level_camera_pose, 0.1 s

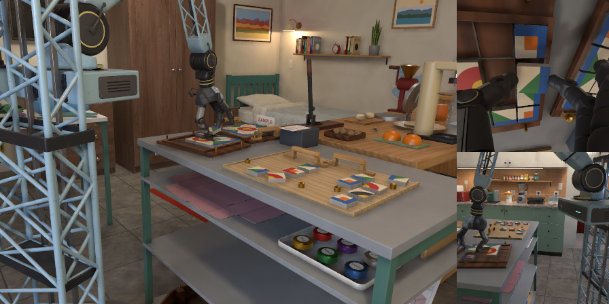R -60 308 1561, 13 98 16, 64 -21 74, 45, tips 0 -35 176, 30 99 175, 0 33 178, -30 95 176. Camera 373, 1 26 97, 100 -3 0
R485577640513598516564479574045t500500500i500500500m500500500r500500500

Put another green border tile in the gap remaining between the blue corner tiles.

R485578640514598517564478574030t500508498m500488497
